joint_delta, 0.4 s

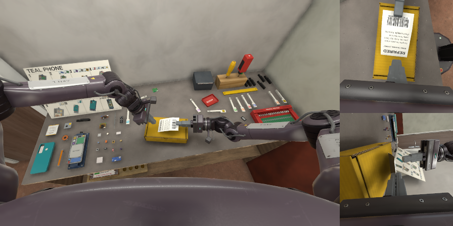R joints 61 42 -125 78 34 43 -24, 455 -44 903, 10 98 -15, 1 15 99, 0. L joints 83 42 -109 99 -48 7 51, 459 84 919, -3 -42 -91, -100 7 0, 0. Torso joints 825. Base. Head 0 57. Camera 127 0 1522, 54 0 -84, 0 -100 0

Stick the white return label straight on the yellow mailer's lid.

R502490498492494514498501 B500500500 E501500
